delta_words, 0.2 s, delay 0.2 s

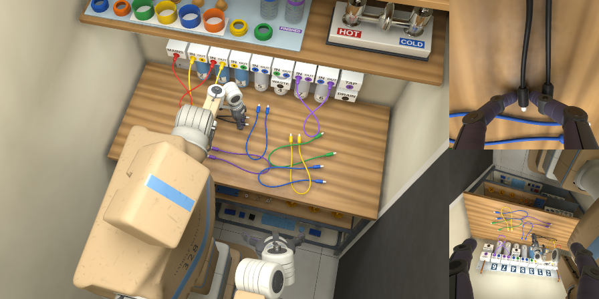R 64 1086 266, 2 87 48, -100 0 4, 126, tips 0 -74 146, 0 74 147. L -16 1606 896, 15 99 -2, 15 -1 99, 15, tips 0 15 146, 0 -17 146. Base. Camera 1622, -5 90 43, 100 6 0

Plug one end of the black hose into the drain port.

R right 0t500500500 L down 1 tipaway 0 close 15t500486494i500521490 B500500500
